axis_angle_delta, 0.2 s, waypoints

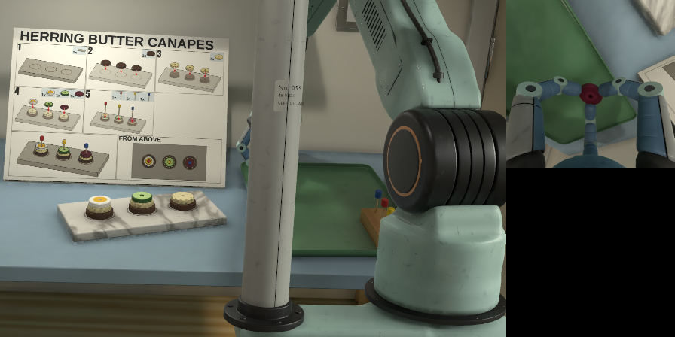R 557 124 60, 1 0 -100, 88 47 0, 28, tips 0 -23 131, 18 10 131, -19 10 132. Base. Camera -916 326 604, 93 -11 -34, -9 -99 7

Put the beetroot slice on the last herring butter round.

position: -2.1 4.6 0.5; rotation: 0.12 0.15 -0.98 1.3; gripper: 1.3; thumb: 0.0 0.2 -0.1; index: -0.4 -0.2 -0.2; middle: 0.4 -0.3 -0.3
